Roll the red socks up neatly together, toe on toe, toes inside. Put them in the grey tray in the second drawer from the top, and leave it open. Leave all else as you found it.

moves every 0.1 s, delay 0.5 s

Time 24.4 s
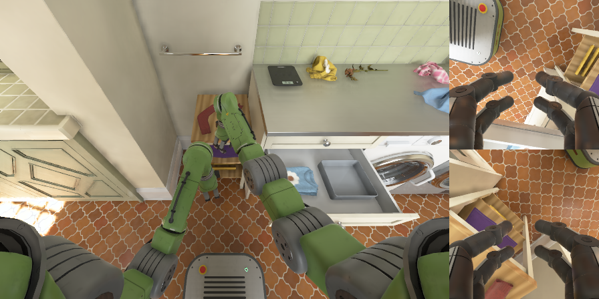C553 R500665379499600499434499425026t518479647i518521647m482521647r482479647e527604309 L487666322509600503473500596026t518521647i518479646m482479646r482521646e455632256 E500553

B562509500
B562509500
B562508500
B562508500
B561508500
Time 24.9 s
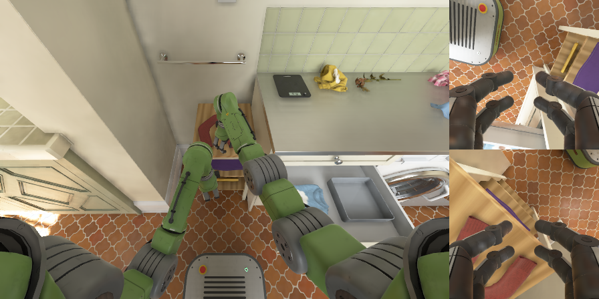C553 R500665379499600499434499425026t518479647i518521647m482521647r482479647e527604310 L487666322509600503474500596026t518521647i518479646m482479646r482521646e455632257 E500553

B559509500
B556508500
B552508500
B549507500
B544506500
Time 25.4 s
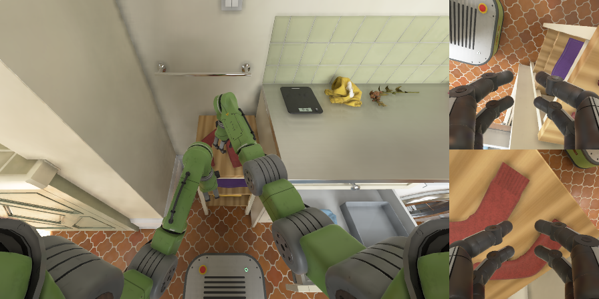C553 R500665378499600499434499425026t518479647i518521647m482521647r482479647e527604306 L487666322509600503474500596026t518521647i518479646m482479646r482521646e456632253 E500553

B540505500
B535505500
B529504499
B523503500
B517503500
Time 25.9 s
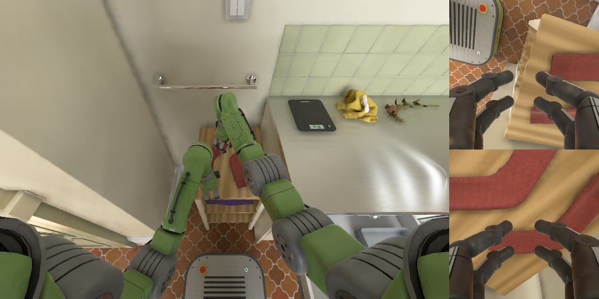C553 R500665378499600499434499425026t518479647i518521647m482521647r482479647e528604306 L487666321509600503474500596026t518521647i518479646m482479646r482521646e456632253 E500553

B510502500
hold
hold
hold
hold
